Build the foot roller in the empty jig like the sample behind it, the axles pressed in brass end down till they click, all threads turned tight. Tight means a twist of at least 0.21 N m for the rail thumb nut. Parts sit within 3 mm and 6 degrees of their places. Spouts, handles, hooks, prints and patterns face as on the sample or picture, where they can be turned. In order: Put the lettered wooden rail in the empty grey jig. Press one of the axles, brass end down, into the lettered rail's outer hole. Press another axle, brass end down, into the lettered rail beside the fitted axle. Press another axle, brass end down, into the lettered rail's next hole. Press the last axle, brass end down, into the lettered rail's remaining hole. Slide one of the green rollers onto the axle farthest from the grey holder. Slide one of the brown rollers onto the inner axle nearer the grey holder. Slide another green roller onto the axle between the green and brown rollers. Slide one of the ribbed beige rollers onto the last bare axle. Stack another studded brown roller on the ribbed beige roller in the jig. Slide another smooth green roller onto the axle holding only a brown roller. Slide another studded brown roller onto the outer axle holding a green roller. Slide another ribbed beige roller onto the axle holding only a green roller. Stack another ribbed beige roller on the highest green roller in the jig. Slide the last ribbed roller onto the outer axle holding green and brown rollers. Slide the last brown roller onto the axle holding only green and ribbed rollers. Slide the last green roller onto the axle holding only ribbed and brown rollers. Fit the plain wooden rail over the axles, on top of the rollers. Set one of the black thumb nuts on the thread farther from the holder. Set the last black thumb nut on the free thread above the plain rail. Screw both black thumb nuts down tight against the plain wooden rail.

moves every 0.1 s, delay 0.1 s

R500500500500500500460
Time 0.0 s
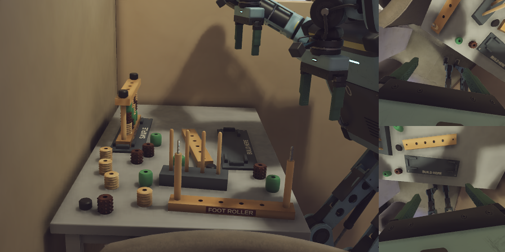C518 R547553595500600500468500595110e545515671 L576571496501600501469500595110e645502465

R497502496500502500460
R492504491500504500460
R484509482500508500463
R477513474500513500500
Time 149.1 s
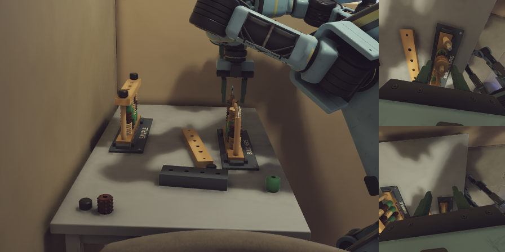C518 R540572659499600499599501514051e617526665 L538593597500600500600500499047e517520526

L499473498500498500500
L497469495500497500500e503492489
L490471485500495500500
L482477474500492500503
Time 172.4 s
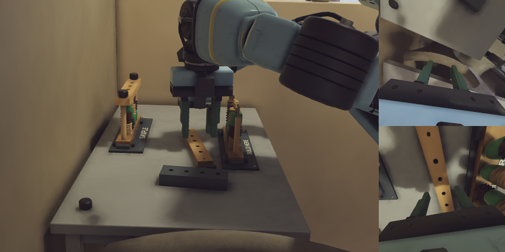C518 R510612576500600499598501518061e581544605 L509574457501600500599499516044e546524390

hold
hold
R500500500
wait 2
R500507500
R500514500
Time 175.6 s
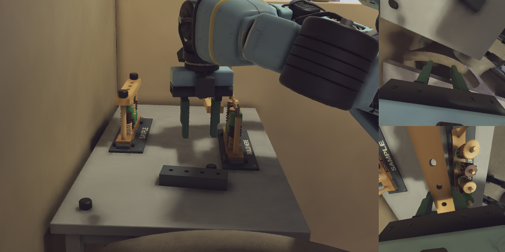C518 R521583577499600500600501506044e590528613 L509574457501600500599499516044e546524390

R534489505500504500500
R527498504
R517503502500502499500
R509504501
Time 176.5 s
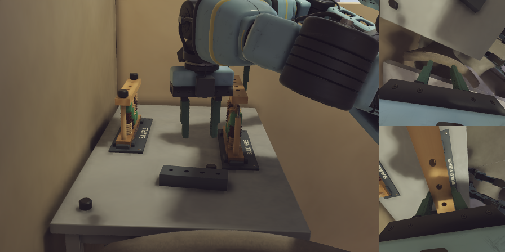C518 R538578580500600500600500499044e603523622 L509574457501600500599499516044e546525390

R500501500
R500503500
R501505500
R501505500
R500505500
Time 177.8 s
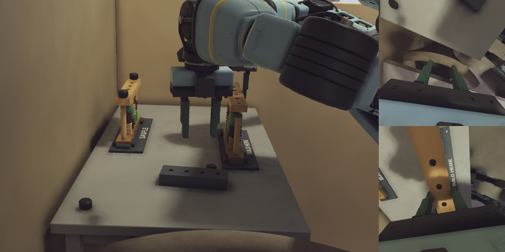C518 R538584580500600500600500499044e602526623 L509574457501600500599499516044e546525390

R500504500
R500505500
R500505500
R500505500
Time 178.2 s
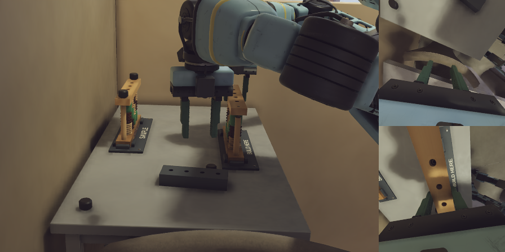C518 R538587580499600500600501499044e602527623 L509574457501600500599499516044e546525390

R500505500
R500505500
R500503500
hold
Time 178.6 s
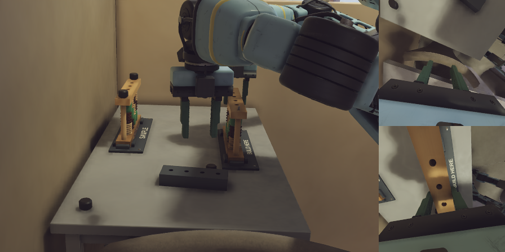C518 R538589580500600500600500499044e601529624 L509574457501600500599499516044e546525390

hold
R500501500500500500513
hold
hold
hold
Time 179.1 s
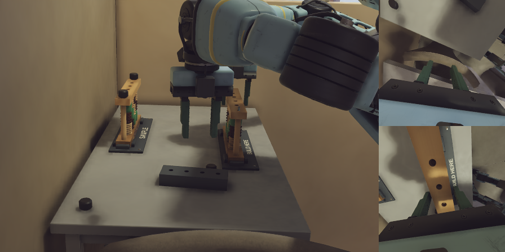C518 R538590580500600500600500499056e601529624 L509574457501600500599499516044e546525390

R500495500e501495499
R500486500e502491498
R499476498500502500500e503487497
R499469496500504500500
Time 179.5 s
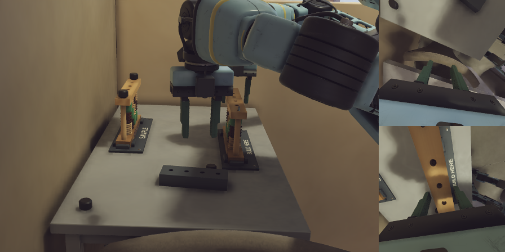C518 R538587580499600500600501499057e602527623 L509574457501600500599499516044e546525390

R496468489500507500500
R492474479500510500500
R487484467500511500488
R483494457500513500500
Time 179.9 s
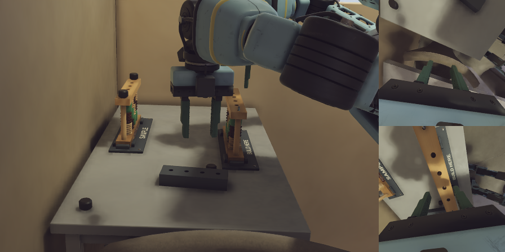C518 R536574575499600500599501489057e600521619 L509574458501600500599499516044e546524390

R481503453500514500500e472494465
R481511452500515500500e473497463
R482518454499513500500e474503464
R484525457499510500500
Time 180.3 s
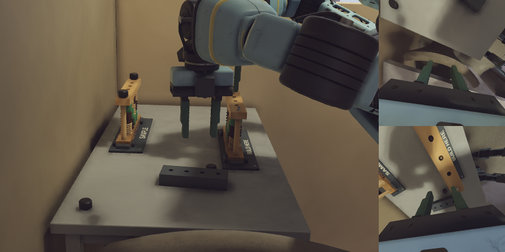C518 R528574555500600500595500468045e588518604 L509574457501600500599499516044e545524390

R485531463500506501500
R488539469
R491544476
R494548486
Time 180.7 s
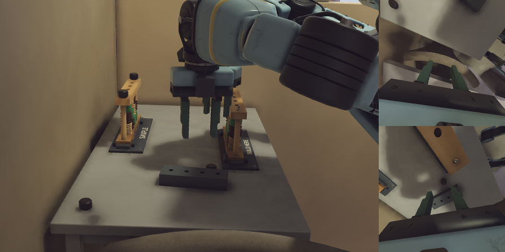C518 R522588538500600500591500459045e578525590 L509574457501600500599499516044e546524390

R497546493
R499537498
R500528500
R500517500e499506499
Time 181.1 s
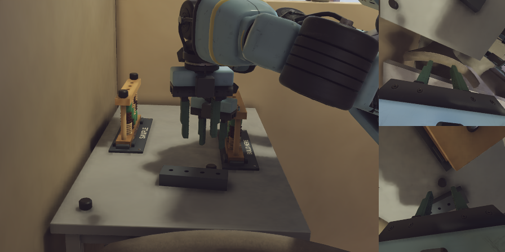C518 R520608534500600500591500459045e573535587 L509574457501600500599499516044e546524390

R501509500
hold
R500501500
hold
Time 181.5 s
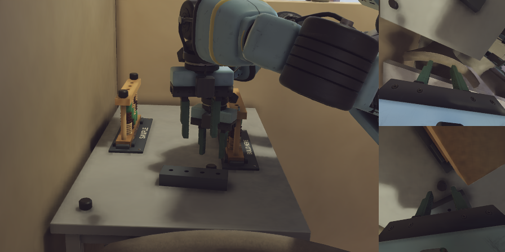C518 R520613534499600500591500459045e573537586 L509574457501600500599499516044e546525390

R500500500
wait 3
R500506500
R500513500
R500519500
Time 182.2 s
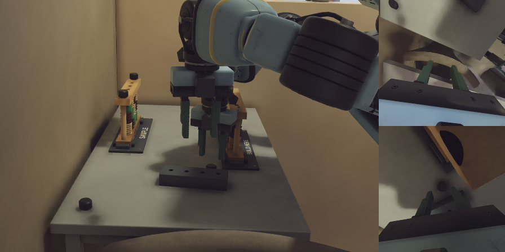C518 R520614534500600499591500459045e573538586 L509574457501600500599499516044e546525390

R500522500
R500519500
R500513500
R500507500
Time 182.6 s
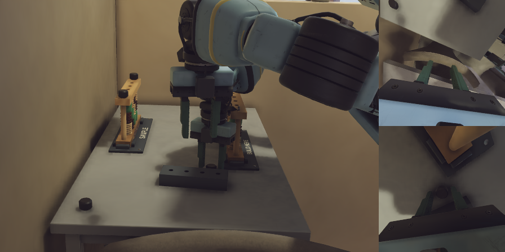C518 R520623534500600500591500458045e572543586 L509574457501600500599499516044e546525390

hold
hold
R500500500500500500472
hold
hold
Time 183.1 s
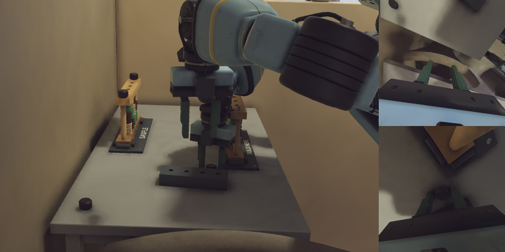C518 R520624534499600500591500459038e572544585 L509574457501600500599499516044e546525390

hold
hold
hold
R500491500500499499500
R501481498500497499500
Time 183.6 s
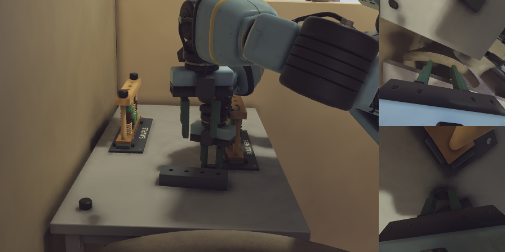C518 R520624534500600500591500459029e572544585 L509574457501600500599499516044e546525390

R502469492500493500500
R505461486500487500500
R506455483500484500500
R505453485500483500500e503474492
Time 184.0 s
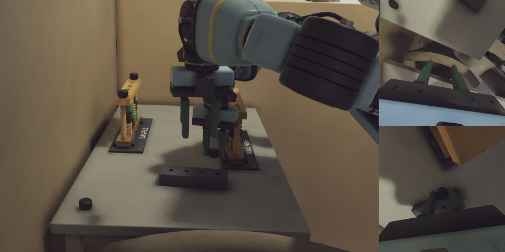C518 R521609529500600499596500472029e572537585 L509574457501600500599499516044e546525390

R503452492500483500500
R500453500500484500500
R496458510500485499500
R494464517500486499500
